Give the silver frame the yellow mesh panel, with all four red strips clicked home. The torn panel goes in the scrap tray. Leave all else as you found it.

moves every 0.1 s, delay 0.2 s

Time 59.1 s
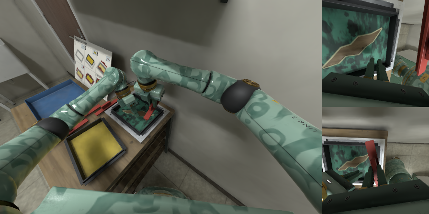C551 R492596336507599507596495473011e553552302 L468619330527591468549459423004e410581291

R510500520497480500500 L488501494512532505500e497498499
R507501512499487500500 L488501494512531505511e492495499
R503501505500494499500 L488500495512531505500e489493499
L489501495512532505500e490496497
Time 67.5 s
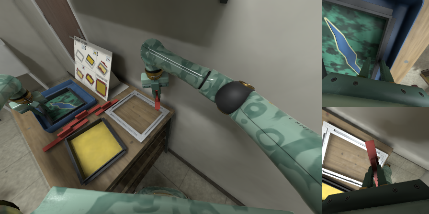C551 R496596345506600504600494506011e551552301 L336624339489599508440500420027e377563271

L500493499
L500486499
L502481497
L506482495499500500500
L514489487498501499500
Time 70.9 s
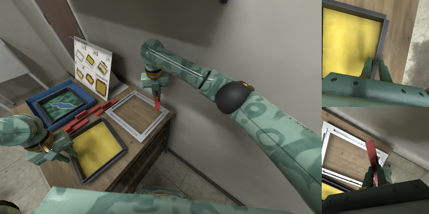C551 R496596345506600504600494506011e551552301 L407623279510599490428500430021e365522244

L500503499
L500501500
hold
hold
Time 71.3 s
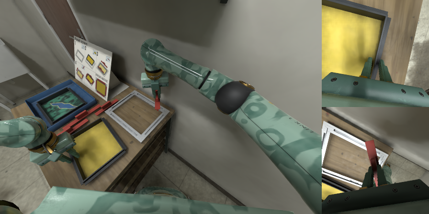C551 R496596345506600504600494506011e551552301 L407625279510599490428500430021e365524244

L500499499500499500480
hold
L500500500500500500500
hold
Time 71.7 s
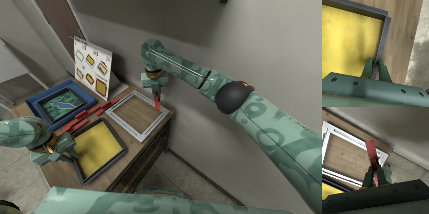C551 R496596345506600504600494506011e551552301 L407625279510599490429500430004e365524244

hold
hold
L501492499
L501484500
L502477501
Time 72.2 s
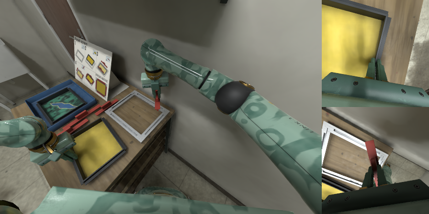C551 R496596345506600504600494506011e551552301 L407625279510599490429500430005e365523244

L505474504
L511480512501499500500
L519489520501498499500
L528496528501498499500
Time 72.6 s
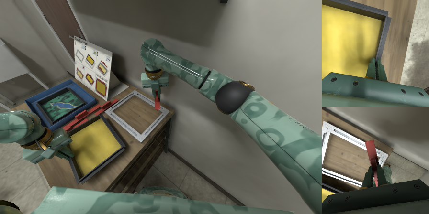C551 R496596345506600504600494506011e551552302 L409615282509599490429500430005e366517243

L532499534501497499500e497596512
L535500537502496499500e510610517
L538499541502496500500e524591533
L541499542502497500500e533563546
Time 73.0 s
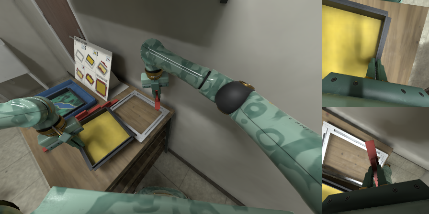C551 R496596345506600504600494506011e551553301 L420614293511599491432500427005e366552248

L541499542502497500500e536542548
L540499541502497500500
L539498540503497499500
L536498536503497499500
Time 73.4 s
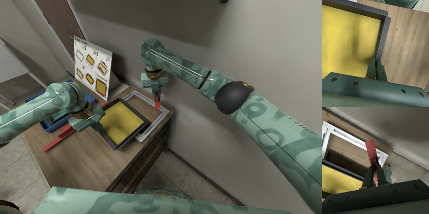C551 R496596345506600504600494506011e551552301 L436614311510599492436501423005e381572269

L531499531502497500500
L521502522
L511505512
L505506505
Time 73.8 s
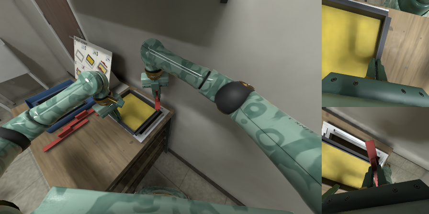C551 R495596345506600504600494506011e551553301 L451614326510599495439502421005e393576282

L501506501501499499500
L500505500
hold
hold
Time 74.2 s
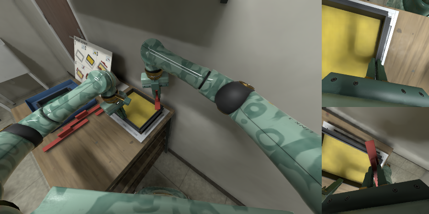C551 R496596345506600504600494506011e551553301 L452617328511599495440503420005e395578282

hold
hold
L501504498501501499500
L502508498502501499500
L501509498e504510494
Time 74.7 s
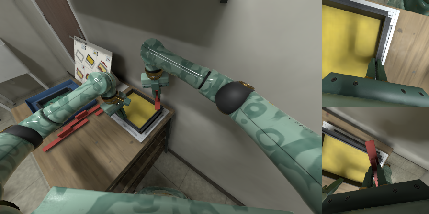C551 R496596345506600504600494506011e551553301 L452617328511599496440503420005e395579281

L501508499
L500505497
L501502495
L500501496499499500500
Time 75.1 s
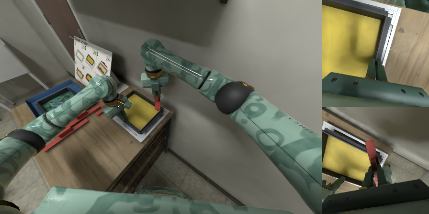C551 R496596345506600504600494506011e551553301 L453622327512599497439504421005e396582279

L500503499497500500500
L501505500497500500500
L501505501498500500500
L500505500
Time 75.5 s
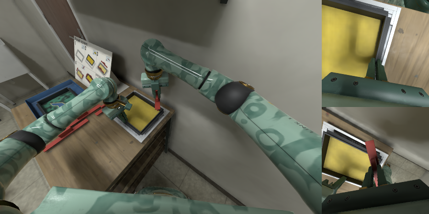C551 R496596345506600504600494506011e551553301 L453623326511599493440502420005e396582280

L500504500
hold
hold
hold
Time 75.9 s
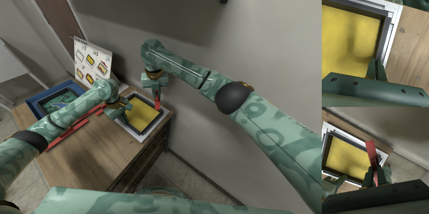C551 R496596345506600504600494506011e551553301 L453625327512599492440501420005e397583280

hold
L500500500500500500522
L500499500
hold
hold
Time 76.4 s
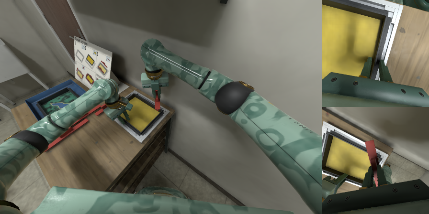C551 R496596345506600504600494506011e551553301 L453625327512599492440501420027e397583280

hold
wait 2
L500492499
L499484499
L496478498500497501500
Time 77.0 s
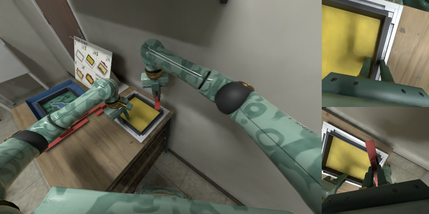C551 R496596345506600504600494506011e551553301 L453624327512599492440501420027e397582280

L490478497500494501500
L478484495500486501500
L466492492499478502500
L454497488499471503500e468486472
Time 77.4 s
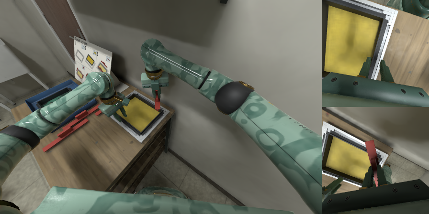C551 R496596345505600504600494506011e551553301 L448616326511599494448501414027e391576280

L448499487499467503500
L446500486499466503500
L445500486499465503503
L445500486499466503500
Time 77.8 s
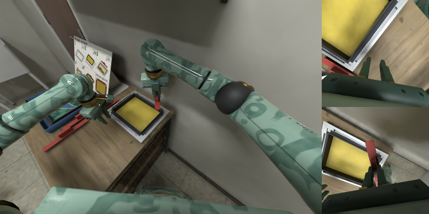C551 R496596345506600504600494506011e551553301 L427615320509600498492498400027e377568266

L444500487499466503500
L445500487499466503500
L445499486499465503500
L449499487499467504500
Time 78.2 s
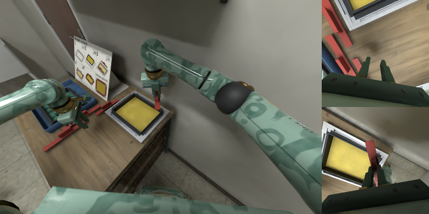C551 R496596345506600504600494506011e551553301 L401615314505600500548498412030e366551251

L454500488499471503500
L466501491499479502500
L478503494499487501500
L489505497500493501500
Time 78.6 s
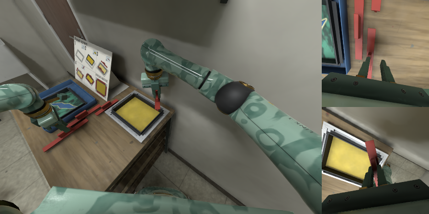C551 R496596345506600504600494506011e551553301 L385615310501600500576500435030e364534245

L497506498
hold
hold
L500500500
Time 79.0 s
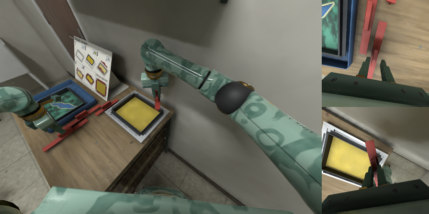C551 R496596345506600504600494506011e551553301 L382618309500600500580500440030e364533245

hold
hold
hold
L499506501
L498513503
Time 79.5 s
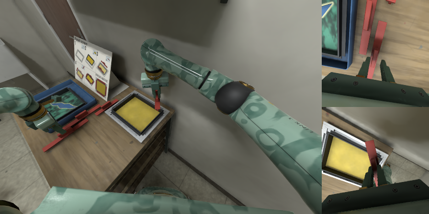C551 R496596345506600504600494506011e551553301 L382618309500600500580500440030e364534245

L499516502
L500514501
L500508500500500500500
L500503500
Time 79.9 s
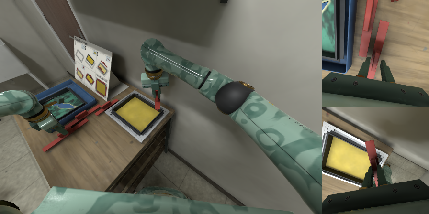C551 R496596345506600504600494506011e551553301 L381624310500600500580500440030e364539246

hold
L501500499
L501500499500500500471
hold
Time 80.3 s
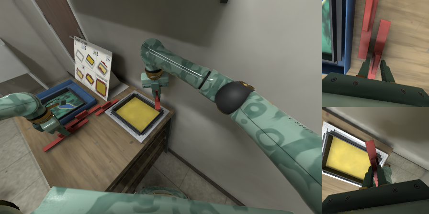C551 R496596345506600504600494506011e551553301 L381625310500600500580500440030e364540246

hold
hold
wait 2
L500492500
L501485500500501500500
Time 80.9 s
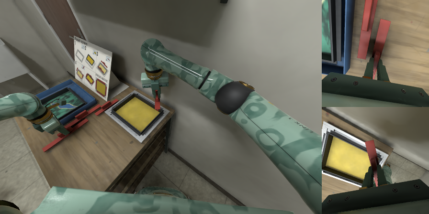C551 R496596345506600504600494506011e551553301 L381625310500600500580500440011e364540246

L505482500500504500500
L512483501500508500500
L525489505500516500500
L538496507500525500500
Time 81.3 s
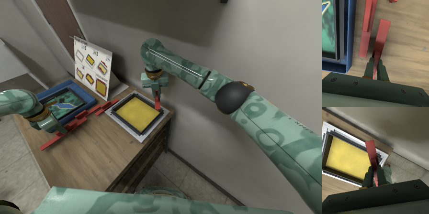C551 R496596345506600504600494506011e551553301 L383619310500600500577500436011e364537246

L548500509500531500500
L552499510500534500500
L555499510500536500500
L555499510501536500500
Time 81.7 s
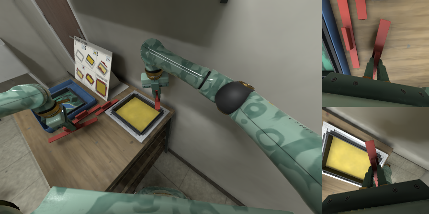C551 R496596345506600504600494506011e551553301 L400618313500600500548500412011e367553252

L555500510501536500500
L555500510500536500500
L555499510500536500500
L554499509501535500500
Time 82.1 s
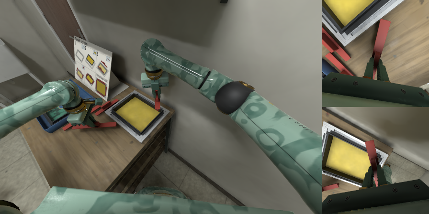C551 R496596345506600504600494506011e551553301 L423618318500600500495500400011e377569266

L547499508501531500500
L538500507500525500500e529515522
L525501504500516500500
L514501501500508499500
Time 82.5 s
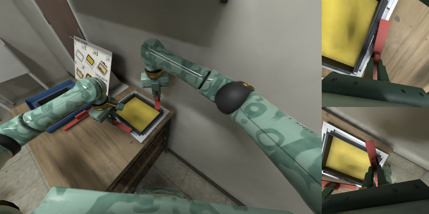C551 R496596345506600504600494506011e551553301 L444618322499600500449500414011e391577279

L505501500501503499500
hold
L500500500500500500500
L500499500
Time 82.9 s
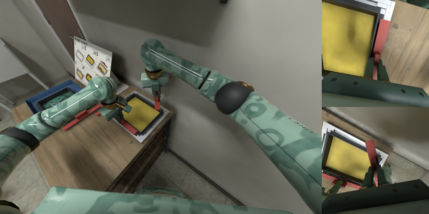C551 R496596345506600504600494506011e551553301 L449619323500600500439500420011e394579280

hold
hold
L501502498499500501500
L501504497
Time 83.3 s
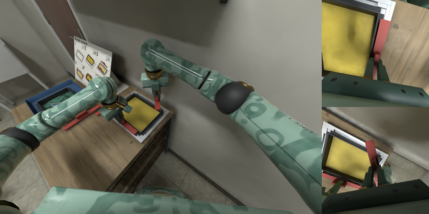C551 R496596345506600504600494506011e551553301 L449619324500600500439500420011e394579280

L501505498
L500506499
L500507499
L500506499
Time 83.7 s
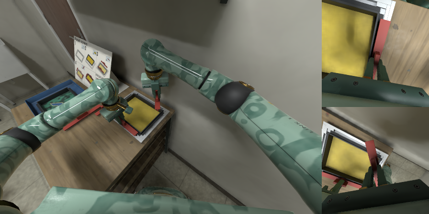C551 R496596345506600504600494506011e551553301 L450621323499600499439499420011e394580280

L500504500
hold
hold
hold
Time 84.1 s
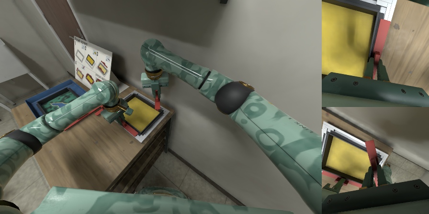C551 R496596345506600504600494506011e551553301 L450623323500600499439499420011e394581279

L500504500
L500507500
L500510500
L500512500
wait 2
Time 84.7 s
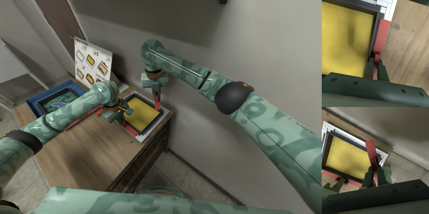C551 R496596345505600504600494506011e551553302 L450623324500600499439499420011e395581280

L500507500
L500502500
L500500500
L500498500500500501500
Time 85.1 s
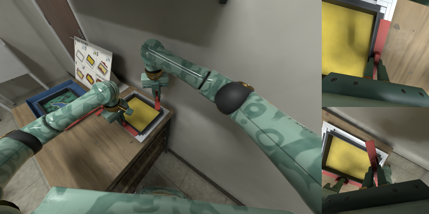C551 R496596345506600504600494506011e551553301 L450623323500600499439499420011e394581279

L500497500
hold
hold
hold
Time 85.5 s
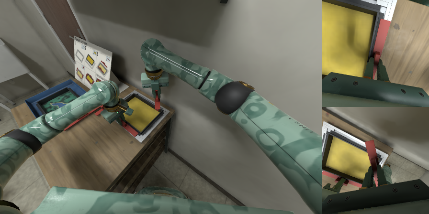C551 R496596345506600504600494506011e551553301 L450622323499600499439499420011e394581279

L500498500500500501519
hold
hold
hold
hold
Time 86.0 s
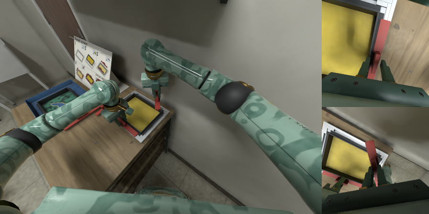C551 R496596345506600504600494506011e551553301 L450622323499600499439498421030e394580280

hold
R499500498 L500493499
R498502496 L500487499500499500500
R496504494 L497484500500498500500
R494505492 L493485501500495500500
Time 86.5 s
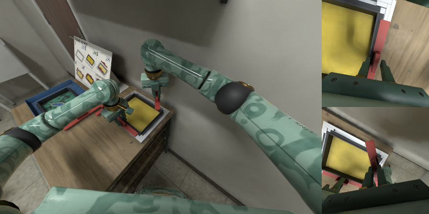C551 R495596344506600504600494506011e551553301 L450620323499600499440498420030e394578281

R492507489500502500500 L483490503500488500500e489493496
R491508487501504500500 L473496506500480500500
R491510485501507500500 L463500508500472499500
R492511483502511500500 L455499509500467500500
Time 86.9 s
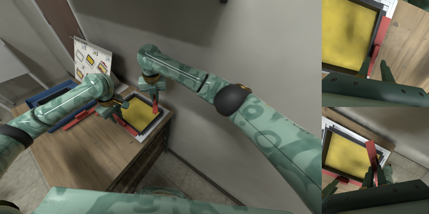C551 R492599340506600505600494503011e551555301 L443615324499600499454498411030e389574279

R495512481503516501500 L452500509500465500500
R497512480503519501500 L452499510501464500500
R500513480503520501500 L453500511501464500500
R501513481503520500500 L452500511500465500500e488490486
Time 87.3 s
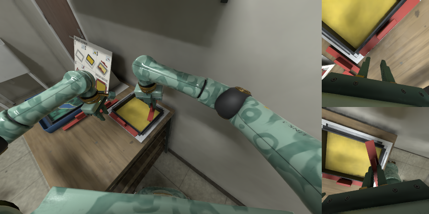C551 R490604333506600508598495481011e553557300 L423615328500600499504499400030e380568272

R503513483503520500500e506507498 L452499510500465500500
R503513485503519501500 L453499509500465500500
R505512488503517501500 L456500509501467501500
R506511492502514500500 L461500509501471501500
